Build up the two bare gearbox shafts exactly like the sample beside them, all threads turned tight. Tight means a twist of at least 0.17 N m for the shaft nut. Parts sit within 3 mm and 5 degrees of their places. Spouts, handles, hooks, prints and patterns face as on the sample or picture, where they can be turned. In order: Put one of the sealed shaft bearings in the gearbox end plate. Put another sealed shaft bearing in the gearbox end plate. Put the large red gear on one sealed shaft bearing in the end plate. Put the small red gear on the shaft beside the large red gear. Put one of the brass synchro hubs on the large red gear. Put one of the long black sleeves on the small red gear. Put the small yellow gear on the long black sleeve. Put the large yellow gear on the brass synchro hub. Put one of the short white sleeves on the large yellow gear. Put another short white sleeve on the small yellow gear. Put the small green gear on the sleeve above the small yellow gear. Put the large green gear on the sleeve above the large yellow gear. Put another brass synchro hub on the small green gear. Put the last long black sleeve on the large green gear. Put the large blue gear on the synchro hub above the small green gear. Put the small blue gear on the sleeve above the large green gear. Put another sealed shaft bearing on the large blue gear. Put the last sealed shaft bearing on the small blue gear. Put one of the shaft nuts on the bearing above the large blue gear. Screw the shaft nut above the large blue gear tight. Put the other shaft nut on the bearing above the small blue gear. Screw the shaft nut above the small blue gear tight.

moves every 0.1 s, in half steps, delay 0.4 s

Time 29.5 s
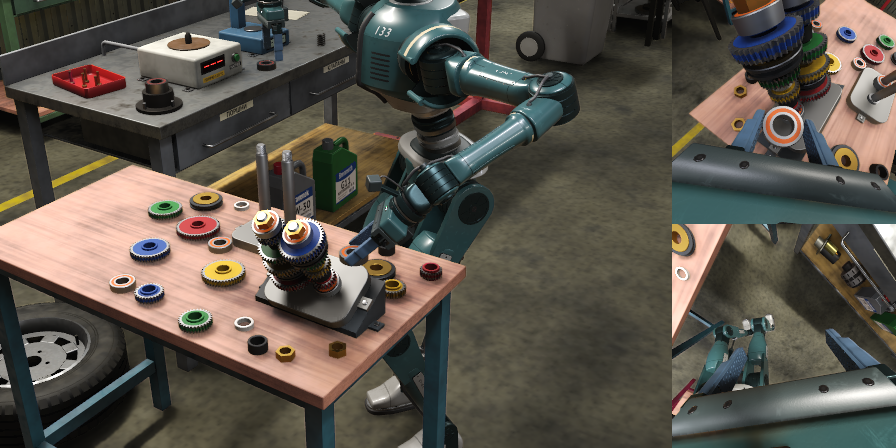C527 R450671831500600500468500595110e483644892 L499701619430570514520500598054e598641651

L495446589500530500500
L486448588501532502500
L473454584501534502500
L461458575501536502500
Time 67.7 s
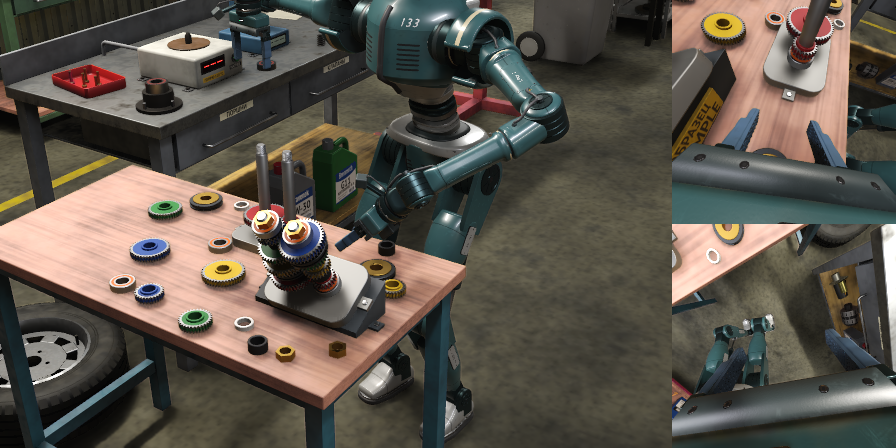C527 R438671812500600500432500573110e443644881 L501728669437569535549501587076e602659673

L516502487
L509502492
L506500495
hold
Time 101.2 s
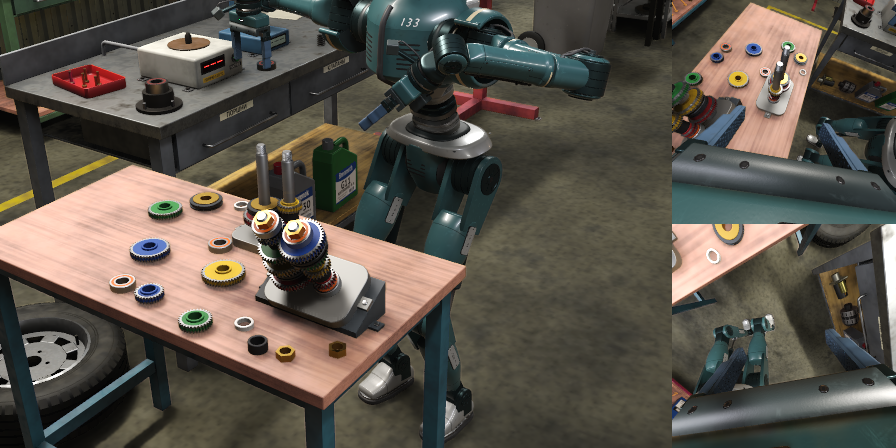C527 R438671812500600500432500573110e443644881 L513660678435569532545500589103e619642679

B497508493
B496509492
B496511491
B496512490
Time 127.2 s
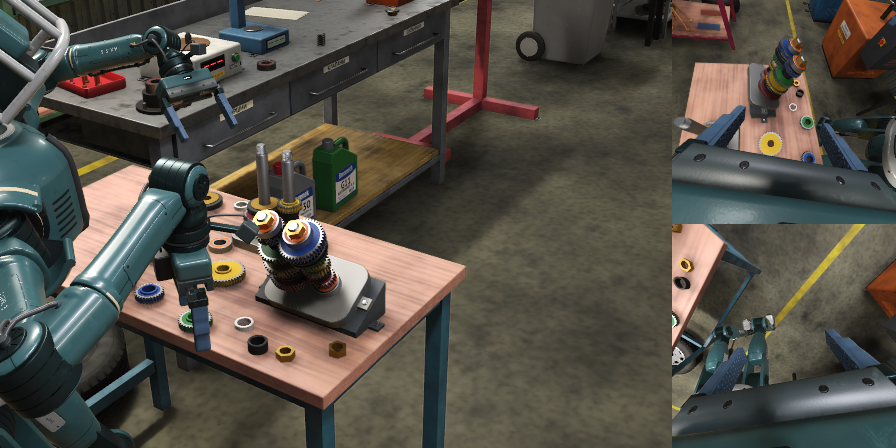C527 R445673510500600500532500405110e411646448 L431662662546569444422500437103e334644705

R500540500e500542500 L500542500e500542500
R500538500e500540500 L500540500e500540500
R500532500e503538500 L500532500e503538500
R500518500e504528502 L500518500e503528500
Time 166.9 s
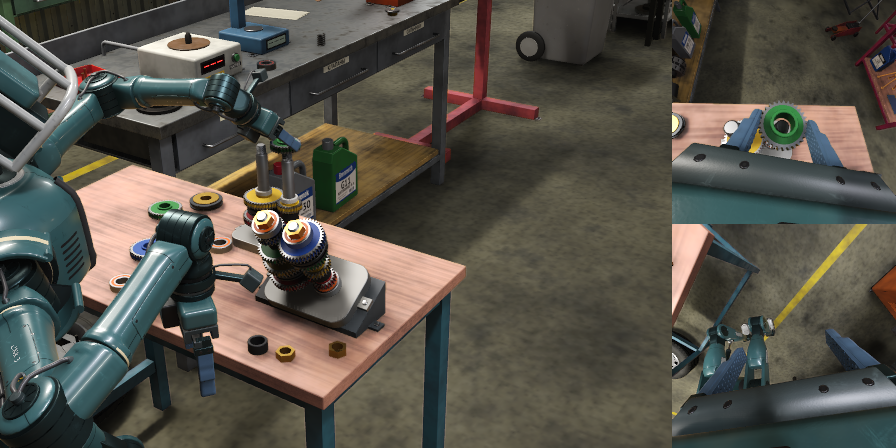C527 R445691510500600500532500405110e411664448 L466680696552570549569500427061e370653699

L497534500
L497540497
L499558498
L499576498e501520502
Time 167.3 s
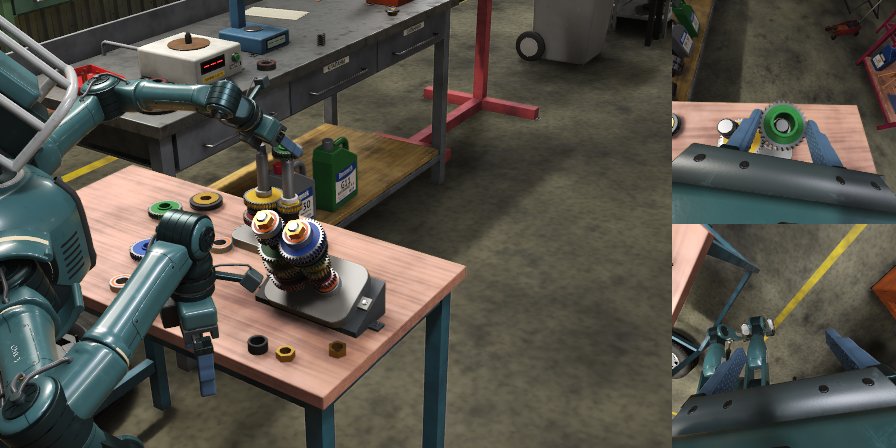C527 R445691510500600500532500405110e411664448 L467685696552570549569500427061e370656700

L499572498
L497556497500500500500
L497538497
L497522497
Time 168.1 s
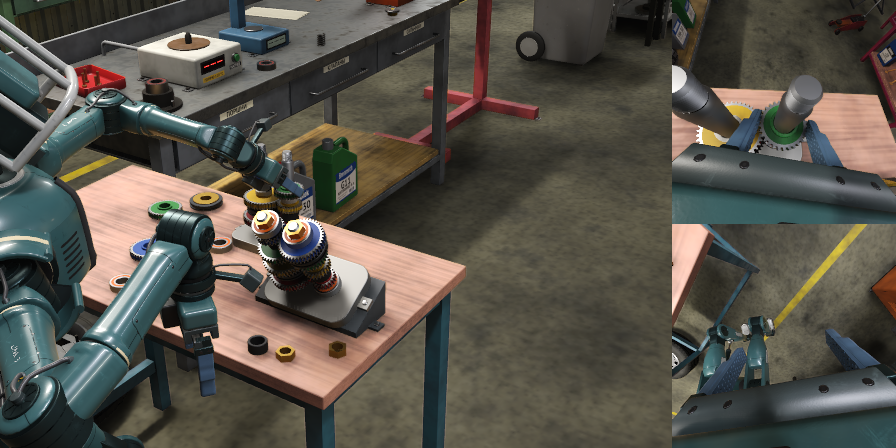C527 R445691510500600500532500405110e411664448 L467707696553569550569499428061e370663700

L499502498500500503509
L499500498
L496496498
L487496490
L475490479
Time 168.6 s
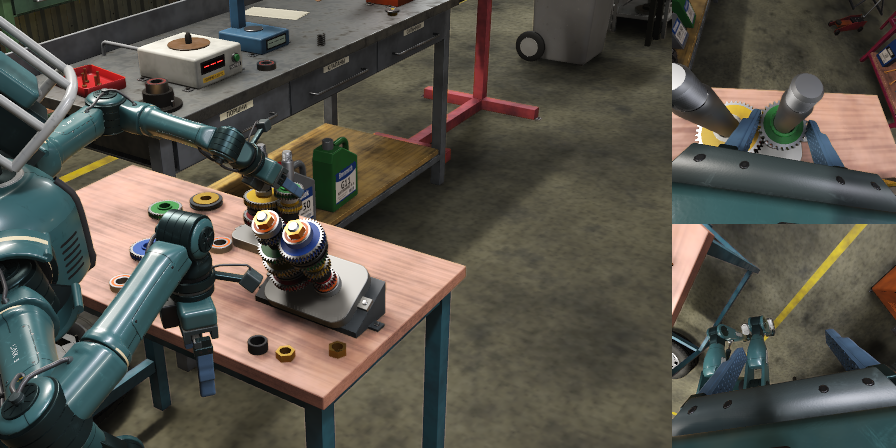C527 R445691510500600500532500405110e411664448 L467707695552569550569500428070e370663700

L456482461
L437474451500504500500
L421470469500514500500
L415468500498524501500
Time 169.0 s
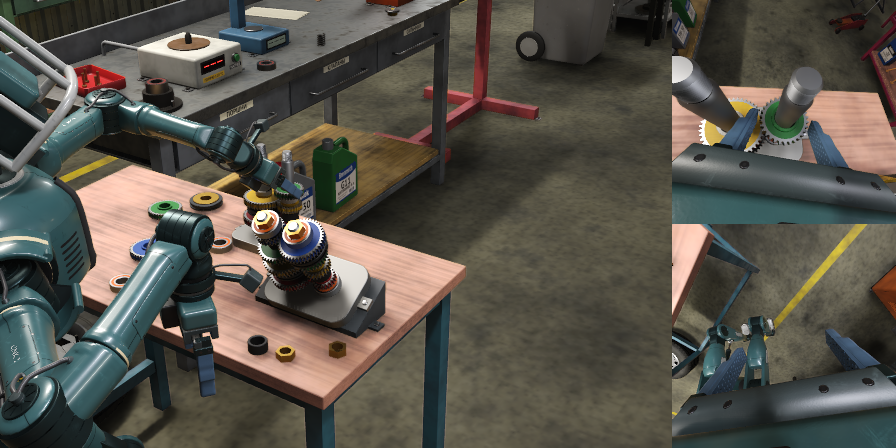C527 R445691510500600500532500405110e411664448 L464706693552569550569500428070e369663701

L419468530498532501500
L427472549500538500522
L434474558500538500500
L434474561500538500500
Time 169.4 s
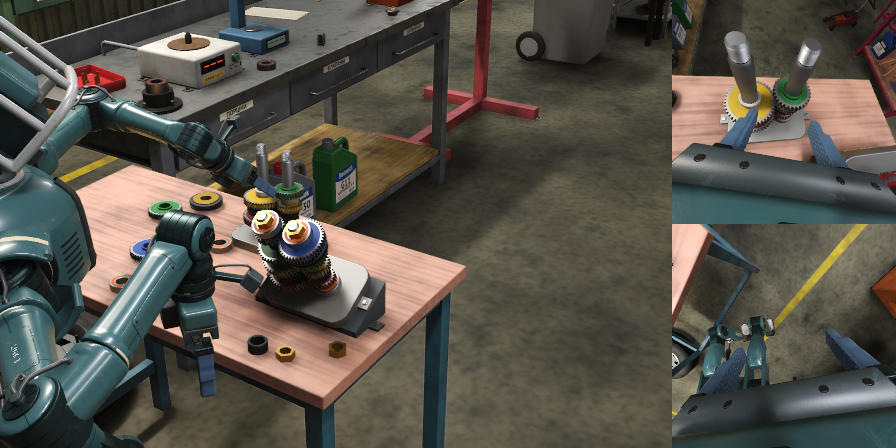C527 R445691510500600500532500405110e411664448 L451701687555569546564500423070e361662703

L434480561500538500500
L434490561502538499500
L434504561502538499500e423522465
L434518561500538500500e439526469
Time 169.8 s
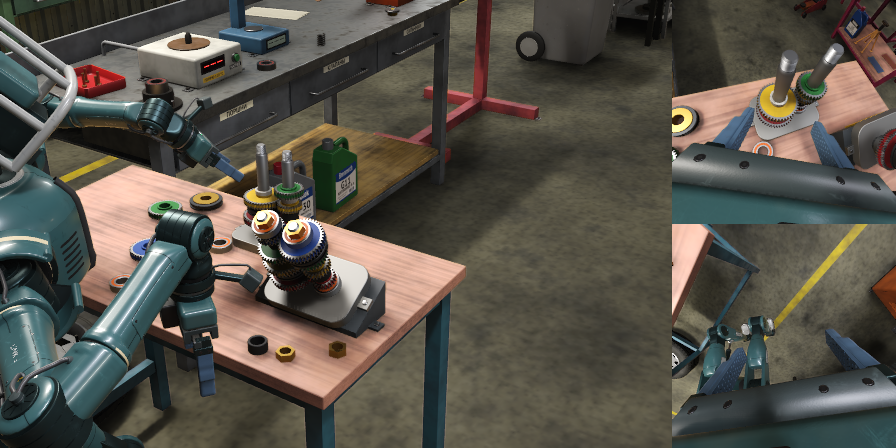C527 R445691510500600500532500405110e411664448 L433694699566570526537500407089e324666703

L435532560500538500500
L434546558503538500500
L436558554503536500500
L439566552500534500500
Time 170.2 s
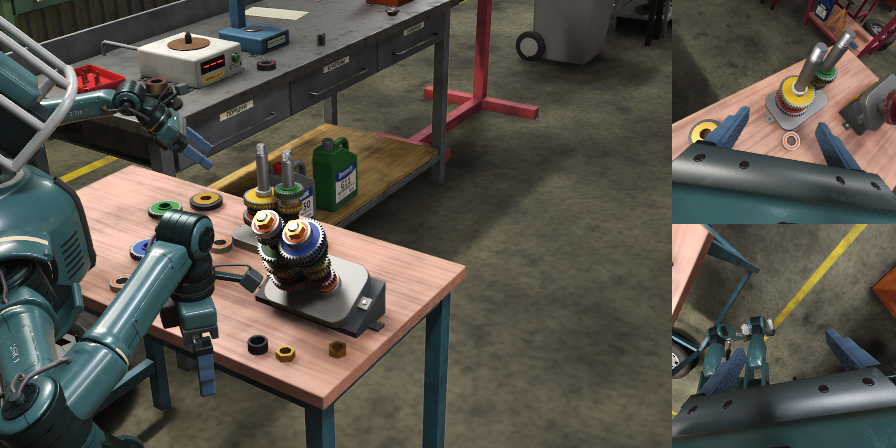C527 R445691510500600500532500405110e411664448 L419695712571570506510499400092e306670696

L442570549501534502500
L442568549501534502500
L442568549501532502500e524504514
L444568548501530502500e534502519
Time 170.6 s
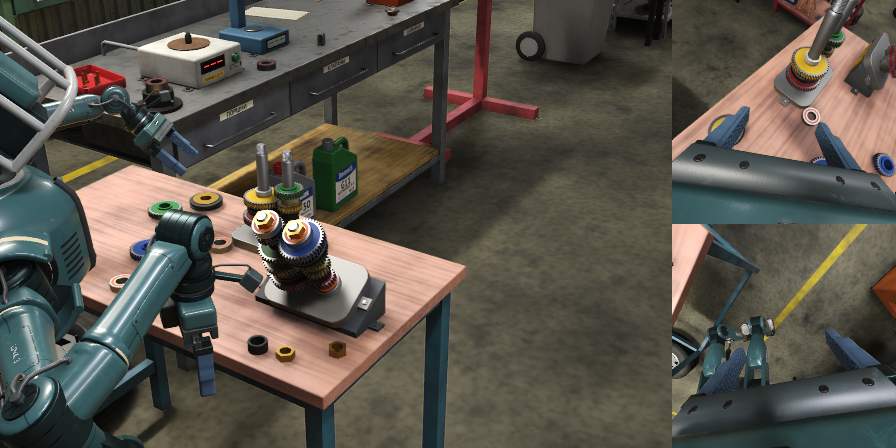C527 R445691510500600500532500405110e411664448 L405707724571569487483499402092e301673693

L453556541500526500500
L464542532502520499500
L476528522503514500500
L486518514501510502500
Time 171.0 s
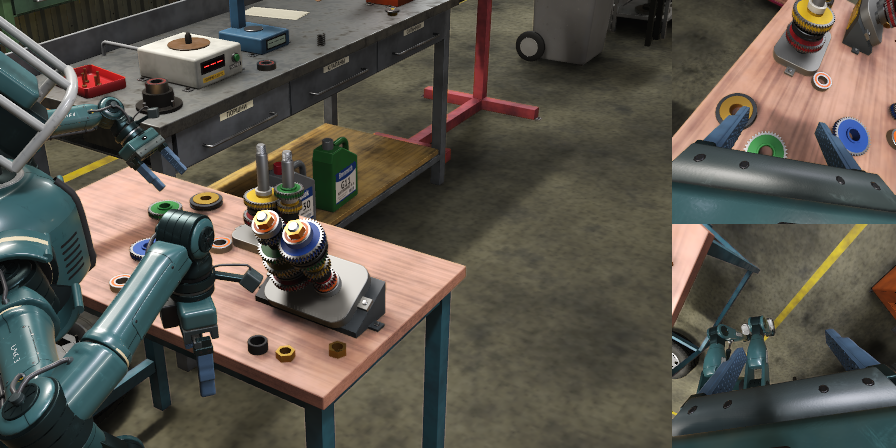C527 R445691510500600500532500405110e411664448 L394720733566570472462499407092e304673694

L492510506
L495506504
hold
hold
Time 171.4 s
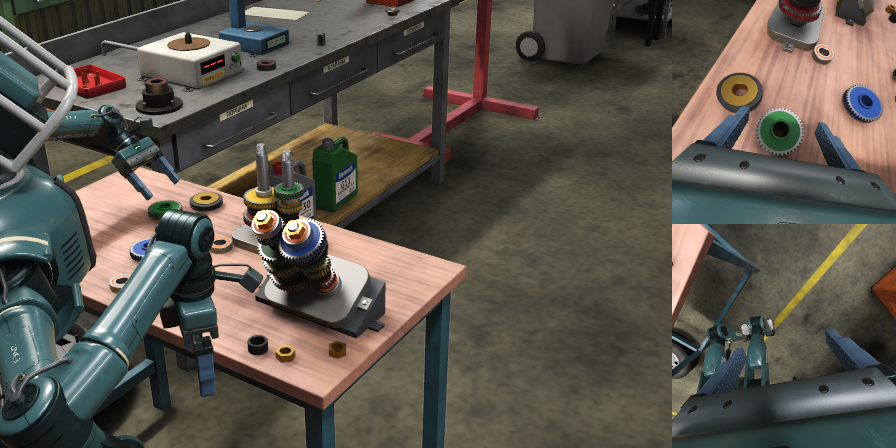C527 R445691510500600500532500405110e411664448 L387728739562569464450500414092e311672698

hold
L503514495
L508528491
L508542491
L507548492501502502500e522490511
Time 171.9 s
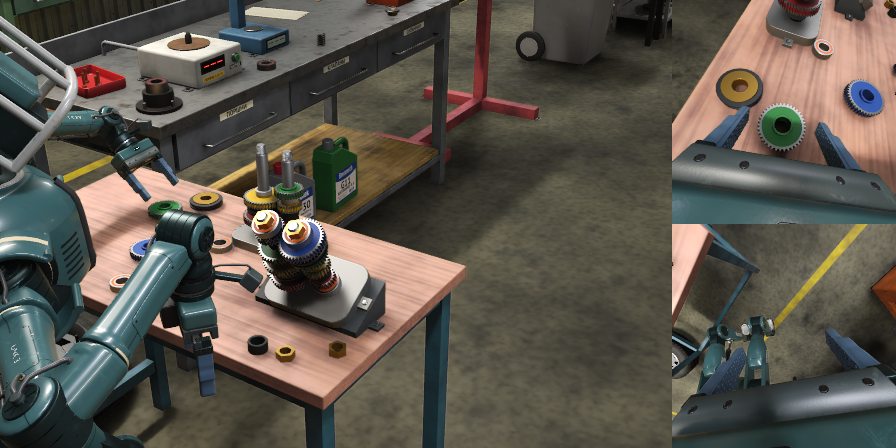C527 R445691510500600500532500405110e411664448 L386729740562569463448500414092e313671699

L502542496e520488509
L500530497500500500500
L500516500
L500504500
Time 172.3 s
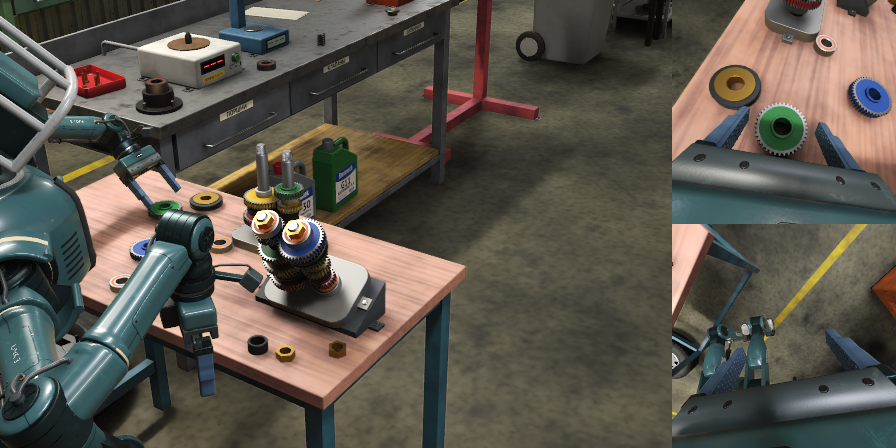C527 R445691510500600500532500405110e411664448 L388735739561570463448500414092e316670700

hold
L500500500500500500460
L500500500500500500460
L500500500500500500460
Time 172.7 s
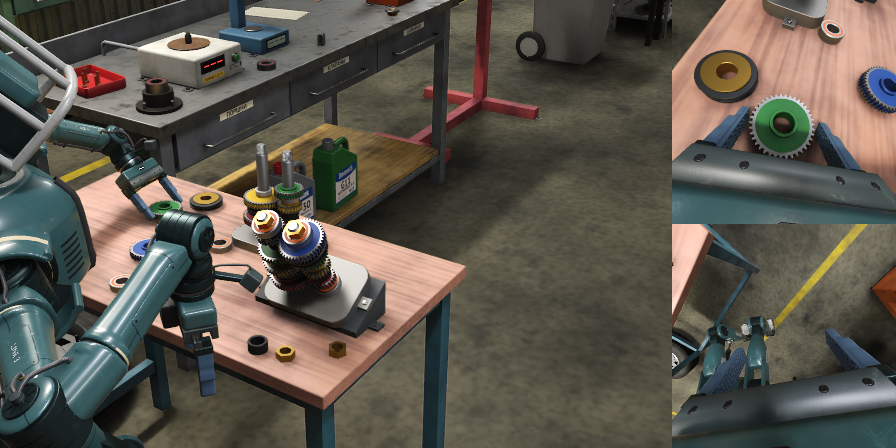C527 R445691510500600500532500405110e411664448 L388741738561570463448500415092e318670701

L500500500500500500460
L500500500500500500490
L500500500500500500490
L500500500500500500490
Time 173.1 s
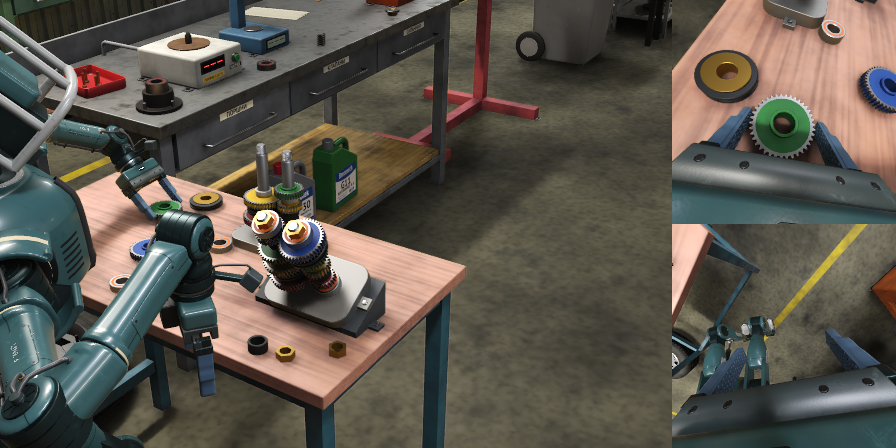C527 R445691510500600500532500405110e411664448 L388741738561570463448500415079e318670701

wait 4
L502484499
L503466497
L518436493499504498500
L530414486499508498500
L548410477500510497500
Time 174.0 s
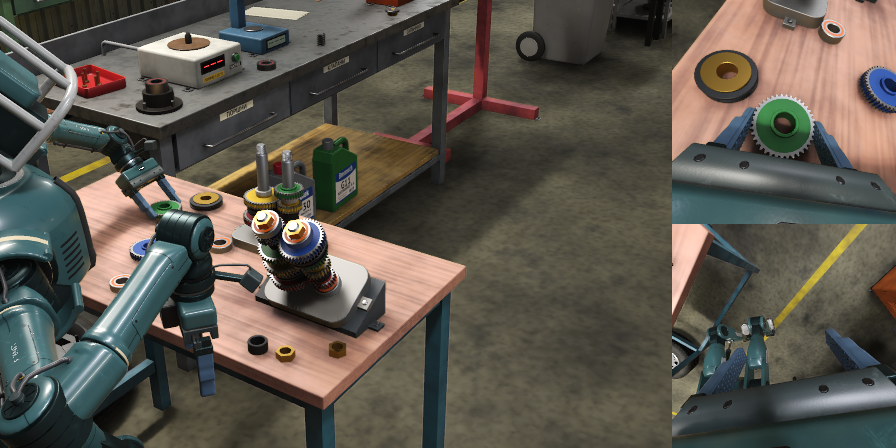C527 R445691510500600500532500405110e411664448 L388740738561570463448500415078e317670701

L562418468500514497500
L569424465499516498500
L571426463499516498500
L571426463499516498500
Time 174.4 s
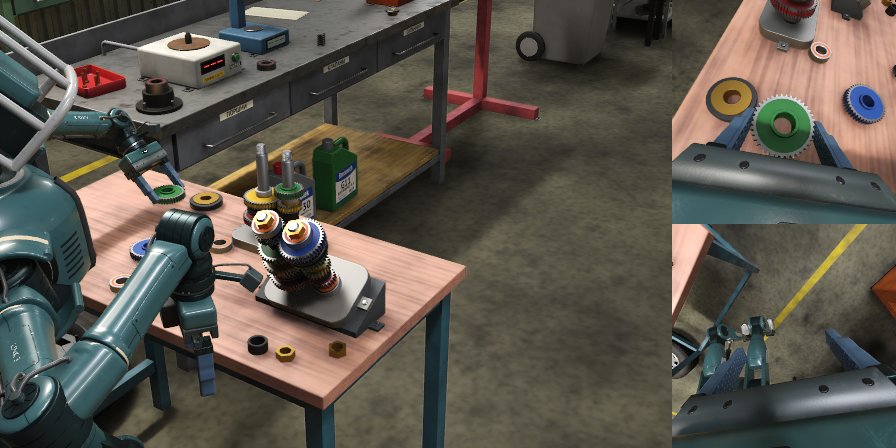C527 R445691510500600500532500405110e411664448 L394725735559570460444500417078e315669700

L569426462500516500500
L571426463500516500500
L569428465499516498500
L569428465499516498500
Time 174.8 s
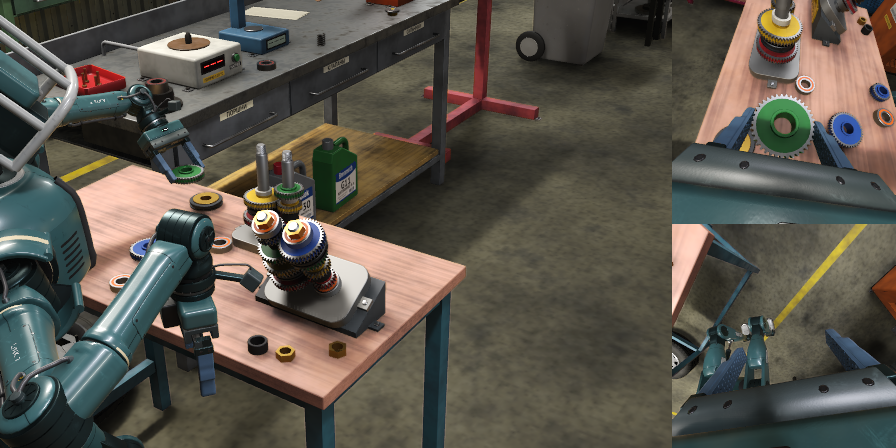C527 R445691510500600500532500405110e411664448 L409709727554570453434500425078e323667703

L569428465499516498500
L569426465499516498500
L571428463499516498500e582460493
L574438461500516500500
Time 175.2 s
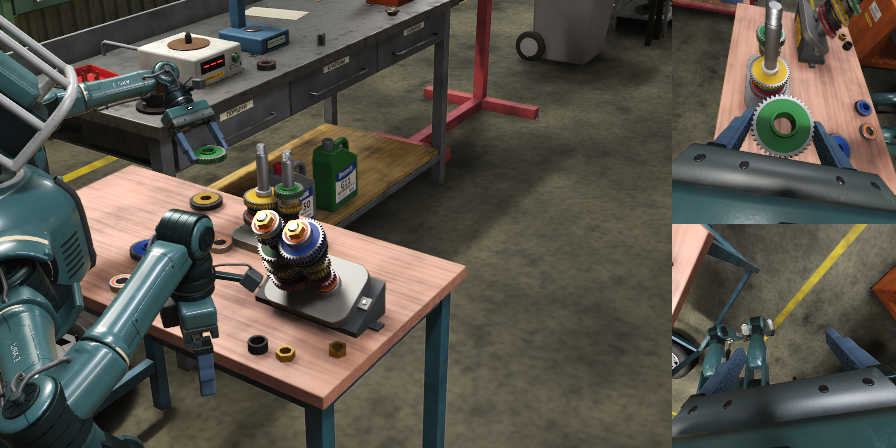C527 R445691510500600500532500405110e411664448 L422696720548570447427499432078e333664705

L574450461502516499500
L565480466502516499500
L551502474499512498500
L533510484499508498500
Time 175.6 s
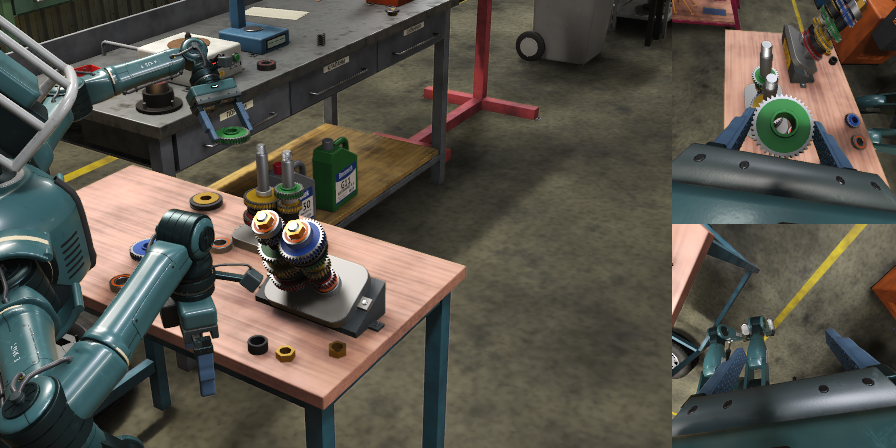C527 R445691510500600500532500405110e411664448 L439680711540570441418499443078e355654704

L518508491
L508504494500502500500
L503500497
hold
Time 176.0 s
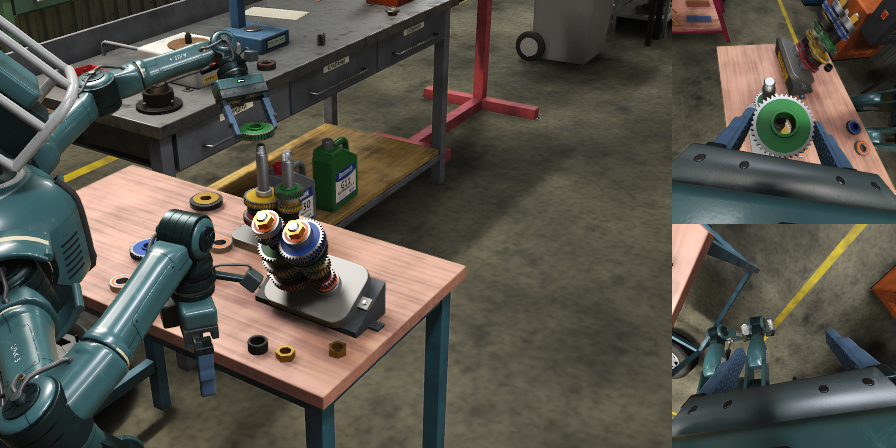C527 R445691510500600500532500405110e411664448 L451678705535570437413500451078e369653700

L500498500
hold
hold
hold
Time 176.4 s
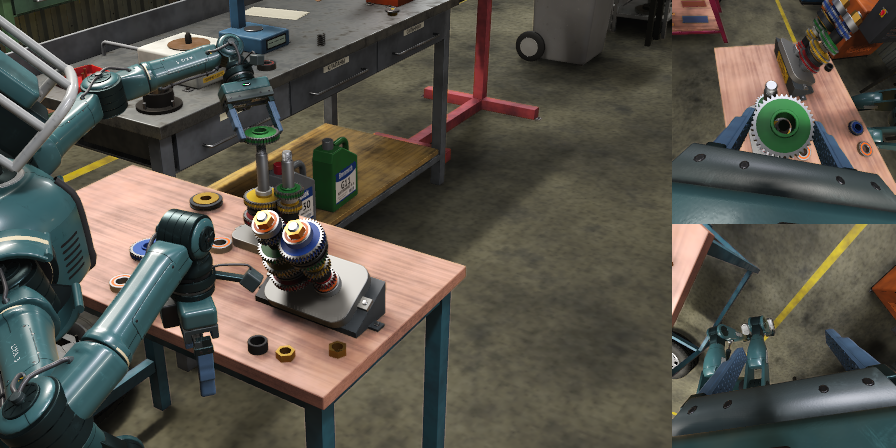C527 R445691510500600500532500405110e411664448 L452679705534570437412499452078e370653699

hold
hold
L496494498
hold
L499496498499500498500
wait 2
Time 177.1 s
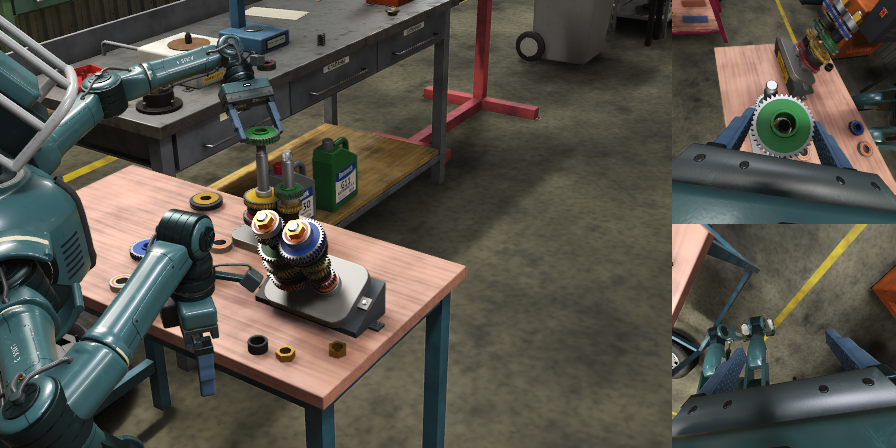C527 R445691510500600500532500405110e411664448 L452680704534570437412499452078e370653699

L496502495
L495510491
L496518495
L499522498
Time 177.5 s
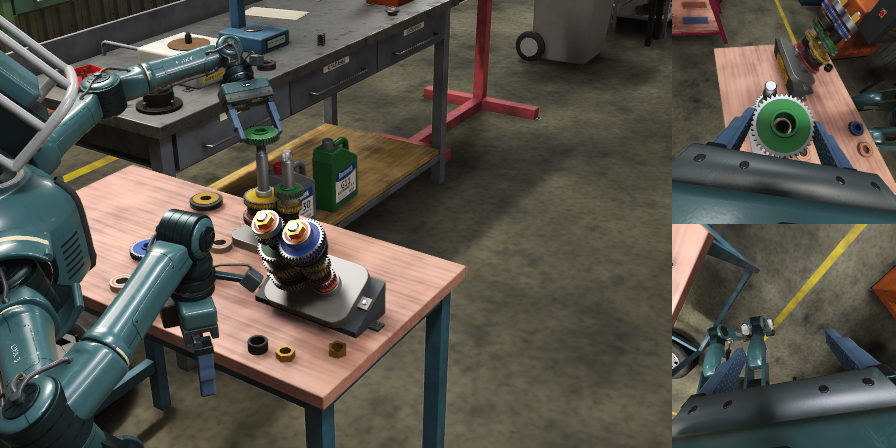C527 R445691510500600500532500405110e411664448 L452679704534569437412500452078e370653699

L499526498
L497528500
L497536500
L497546500
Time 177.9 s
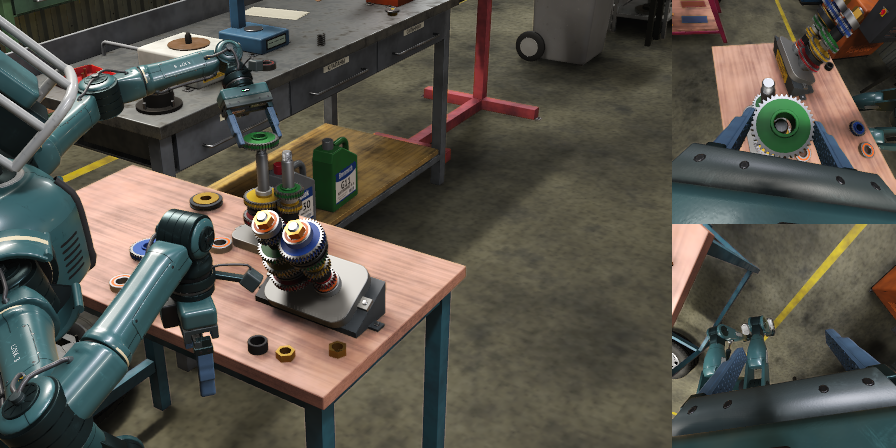C527 R445691510500600500532500405110e411664448 L451684703534569437412500452078e368655700

L494566499
L494572499
L494564499
L494546499
